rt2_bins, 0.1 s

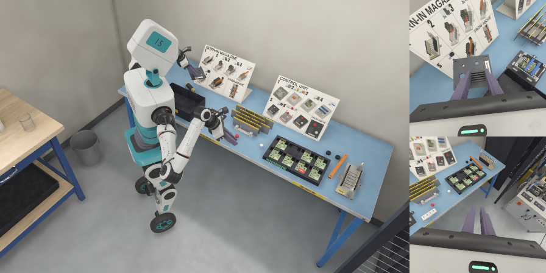R 315 -484 364, 60 -22 -77, -34 -94 0, 15. L 459 297 206, 57 -10 -82, -17 -99 0, 42. Base. Camera -294 -1306 1505, 32 59 -74, 90 -43 4

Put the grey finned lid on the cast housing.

0 128 128 128 128 128 128 226 128 128 128 128 128 128 192 128 128 140
